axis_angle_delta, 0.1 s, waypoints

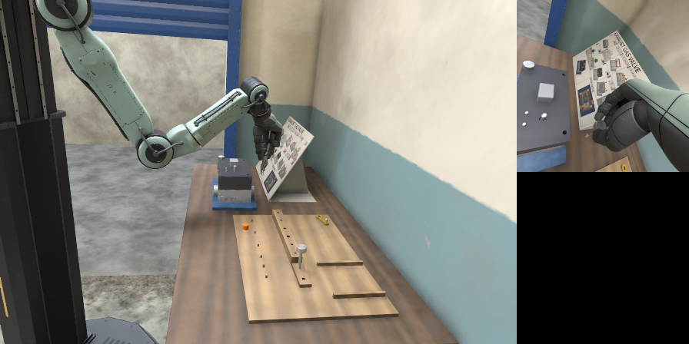R 507 391 1002, 1 -1 -100, 28 96 0, 15, tips 20 38 148, 31 72 149, 8 73 149, -13 52 67. Base. Camera 748 -782 1343, -20 92 -32, 97 23 7

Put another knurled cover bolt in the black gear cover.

position: -3.1 4.4 1.4; rotation: 0.02 0.03 1.00 14.5; gripper: 0.0; thumb: 0.1 1.4 -0.4; index: -0.2 -0.7 -0.2; middle: 0.1 -0.6 -0.2; ring: 0.0 0.0 0.0
base: 0.0 0.0 0.1
